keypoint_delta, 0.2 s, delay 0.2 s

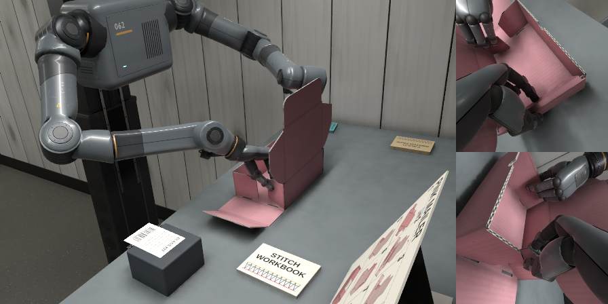R 71 570 981, 39 87 -31, 78 -13 62, 0, tips 17 40 122, 24 53 124, 6 53 124, -13 52 122. L 178 568 1161, 19 94 28, 54 -34 77, 8, tips 17 -29 123, 25 -64 124, 6 -44 70, -13 -41 63. Base. Camera 627, -4 43 90, 100 8 0

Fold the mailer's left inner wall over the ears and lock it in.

R501505500499500500499500500t505527486i498477487m500496499r500496499 L519490528465520448472505460t501490498i499514496m500500499r500499499 B500500500
